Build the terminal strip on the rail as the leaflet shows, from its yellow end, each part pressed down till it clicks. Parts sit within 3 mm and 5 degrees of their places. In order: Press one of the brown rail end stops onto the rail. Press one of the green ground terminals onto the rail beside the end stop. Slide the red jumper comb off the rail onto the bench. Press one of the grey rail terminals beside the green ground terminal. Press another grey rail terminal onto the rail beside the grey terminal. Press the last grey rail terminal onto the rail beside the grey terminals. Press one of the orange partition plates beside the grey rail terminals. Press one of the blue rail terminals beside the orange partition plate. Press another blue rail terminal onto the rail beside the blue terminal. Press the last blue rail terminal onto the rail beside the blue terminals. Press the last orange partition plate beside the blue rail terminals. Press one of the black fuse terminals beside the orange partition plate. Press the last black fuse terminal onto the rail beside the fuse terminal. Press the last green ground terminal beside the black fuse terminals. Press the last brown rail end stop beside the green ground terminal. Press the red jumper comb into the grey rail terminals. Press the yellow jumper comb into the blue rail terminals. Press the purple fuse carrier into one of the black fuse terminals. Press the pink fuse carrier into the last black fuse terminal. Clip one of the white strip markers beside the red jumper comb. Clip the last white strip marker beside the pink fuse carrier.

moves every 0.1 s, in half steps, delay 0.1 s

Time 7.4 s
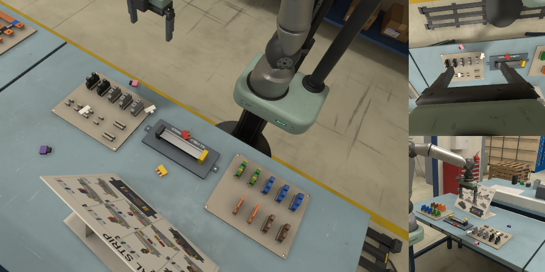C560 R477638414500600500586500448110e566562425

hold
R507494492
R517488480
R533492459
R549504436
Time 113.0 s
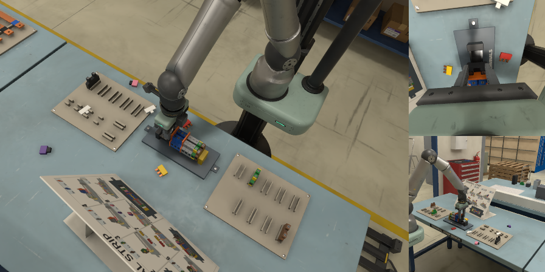C560 R495696364500600500552500586037e542573408

R500500500500500500513
hold
hold
R500500500
R500492500
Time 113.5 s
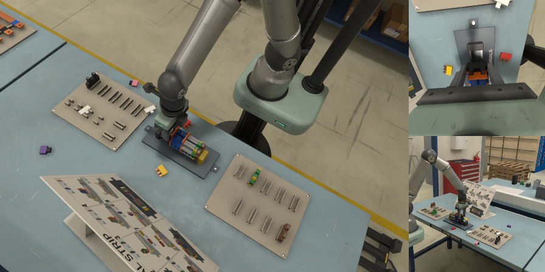C560 R495696364500600500552500586050e542573408

R501470498
R500454500
R491454507
R473464519
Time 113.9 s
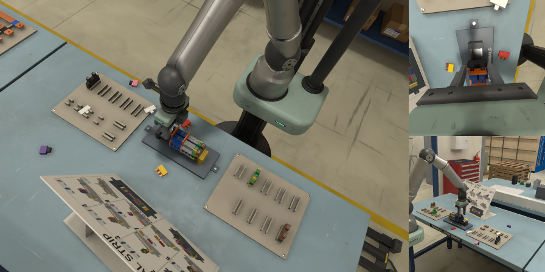C560 R495689365500600500552500586050e547570411

R448474537
R428484551
R419494559
R415498561
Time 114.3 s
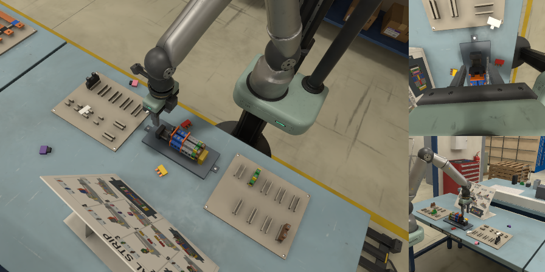C560 R483683373500600500552500586050e542572415

R414500563
R412502562
R414504563
R415506561
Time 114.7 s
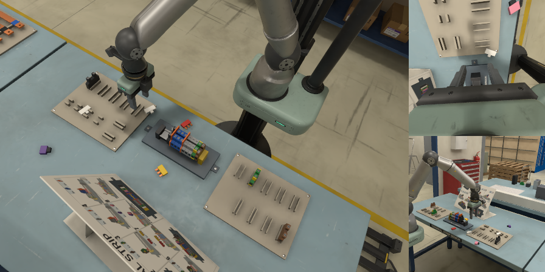C560 R464684387500600500552500586050e532577419

R415508561
R413508560
R415508561
R415510561
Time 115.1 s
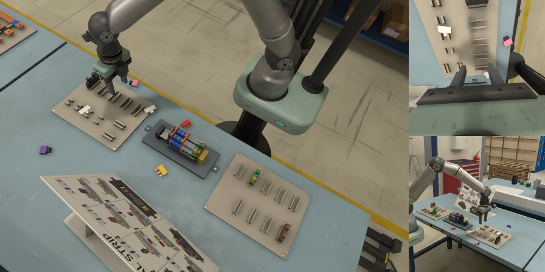C560 R445685401500600500552500586050e520585424

R415512561
R416516560
R423520556
R436528546
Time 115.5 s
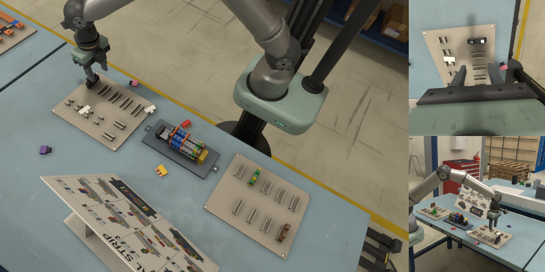C560 R427688415500600500552500586050e508598429

R460534528
R484532511
R496518502
hold
